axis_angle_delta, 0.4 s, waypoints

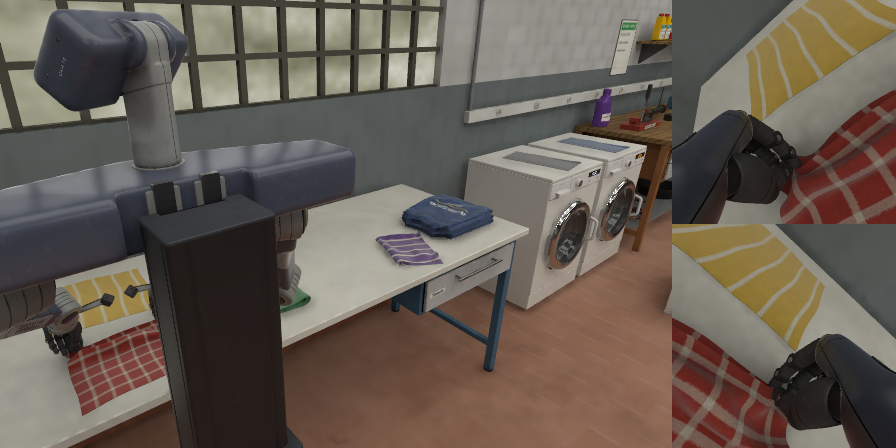R 605 -121 829, 4 0 -100, 100 -2 4, 0, tips 18 49 120, 25 57 126, 4 51 123, -12 49 122, -28 51 109. L 603 106 830, 5 0 -100, -100 2 -5, 0, tips 15 -51 120, 26 -53 125, 3 -54 125, -12 -49 122, -28 -51 109. Base. Camera -585 196 1611, 71 -58 -40, -63 -77 0

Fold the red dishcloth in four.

right position: -1.3 0.0 2.0; rotation: 0.13 -0.99 0.01 1.8; thumb: 0.2 2.1 -1.2; index: -0.6 -2.0 -0.9; middle: 0.0 -0.5 -0.3; ring: 0.0 -0.1 0.0; little: 0.1 -0.1 0.0
left position: -1.3 0.1 1.9; rotation: 0.01 -1.00 -0.01 1.9; thumb: 0.4 -2.0 -1.2; index: -0.7 1.6 -0.8; middle: 0.1 0.9 -0.5; ring: 0.0 0.1 0.0; little: 0.0 -0.1 0.0
base: 0.0 0.0 0.0
